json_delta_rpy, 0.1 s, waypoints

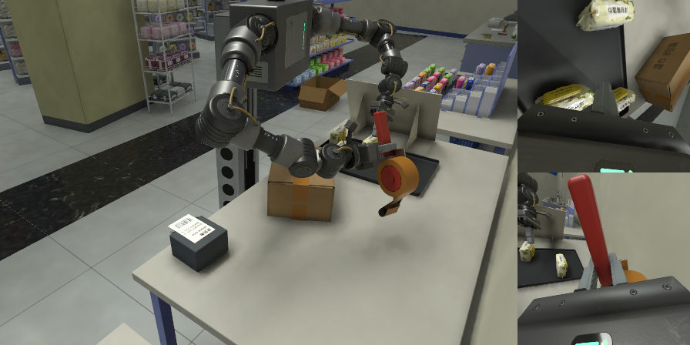R 533 -285 1044, 61 79 -1, 70 -54 47, 22. L 448 133 905, -5 -59 -80, -52 -67 53, 0. Base. Camera 598 -1297 1494, -37 79 -49, 90 43 0

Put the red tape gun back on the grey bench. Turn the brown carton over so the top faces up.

{"right": {"position": {"x": 44.8, "y": 1.3, "z": -62.4}, "rotation": {"roll": -25.7, "pitch": 16.2, "yaw": -1.3}, "grip": 0.00}, "left": {"position": {"x": -0.1, "y": 0.2, "z": -0.1}, "rotation": {"roll": 0.2, "pitch": 0.2, "yaw": -0.2}}, "base": {"forward": -0.1, "left": 0.0, "turn_left": 0.1}}
